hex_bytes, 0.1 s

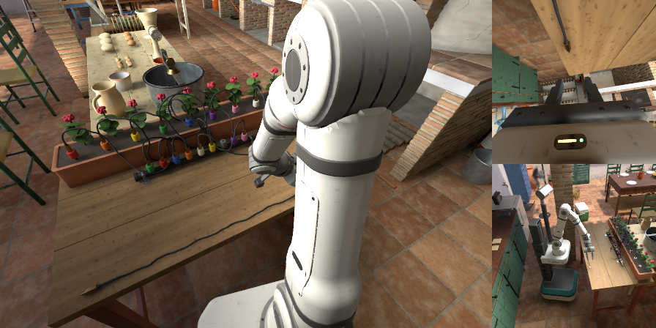R 189 535 488, 66 66 37, -43 -8 90, 42. Base. Camera 1446, 0 71 70, 100 0 0

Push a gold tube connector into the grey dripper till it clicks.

8727F48768137F17CC9EF800800800
